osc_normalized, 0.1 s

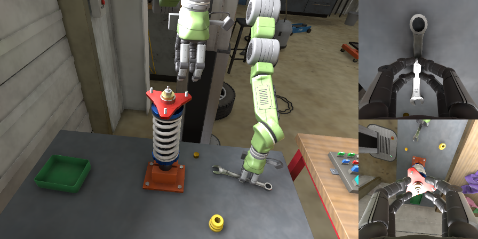R 577 -24 458, 1 -3 -100, 96 28 0, 27, tips 18 -22 147, 18 22 147, -18 22 146, -18 -22 146. L 540 244 20, -1 0 -100, 98 -20 -1, 4, tips 18 6 144, 18 -13 145, -18 -14 145, -18 9 145. Base. Camera 1073 21 726, -75 -8 -65, -16 98 6

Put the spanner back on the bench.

[0.023, -0.095, -0.016, 0.008, 0.005, -0.028, 0.56, 0.000, 0.000, 0.000, 0.000, 0.000, 0.000, 0.000, 0.000, 0.000, 0.000, 0.000, 0.000, -0.002, -0.002, -0.005, 0.000, 0.000, 0.000, 1.00, 0.000, 0.000, 0.000, 0.000, 0.000, 0.000, 0.000, 0.000, 0.000, 0.000, 0.000, 0.000, 0.000, 0.000, 0.000]
